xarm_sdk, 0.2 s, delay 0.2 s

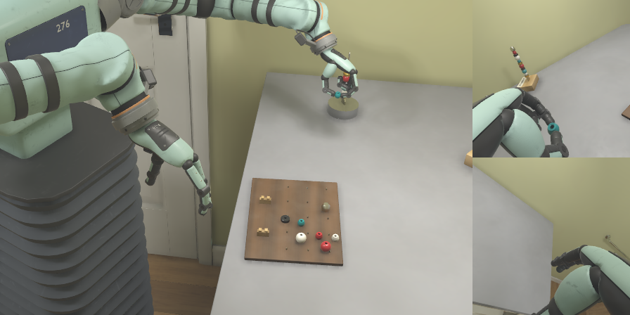R 483 -145 309, 0 0 -100, 100 0 0, 81, tips 13 -10 103, 18 89 104, 3 90 105. L 448 494 131, 12 -41 -90, -96 -28 -1, 4, tips 15 -27 90, 16 -49 91, 5 -37 54. Base. Camera 923 -671 875, -44 67 -60, 84 55 0
right.set_servo_cartesian([482.8, -144.7, 308.6, -179.8, 0.0, 90.0])
right.set_gripper_position(850)
right.move_thumb(12.6, -10.3, 103.3)
right.move_index(17.8, 89.0, 104.3)
right.move_middle(3.4, 89.6, 105.3)
left.set_servo_cartesian([447.9, 494.2, 130.8, -179.5, -25.2, -74.2])
left.set_gripper_position(44)
left.move_thumb(15.2, -26.6, 90.1)
left.move_index(15.7, -49.4, 91.3)
left.move_middle(5.4, -37.4, 54.1)
base.move(0.0, 0.0, 0.0)

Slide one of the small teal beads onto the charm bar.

right.set_servo_cartesian([482.7, -144.6, 308.5, -179.8, -0.1, 90.0])
left.set_servo_cartesian([423.9, 575.9, 173.1, -179.9, -25.0, -69.8])
left.set_gripper_position(0)
left.move_thumb(15.7, -30.5, 88.5)
left.move_index(15.7, -44.4, 89.3)
left.move_middle(5.4, -38.2, 53.4)
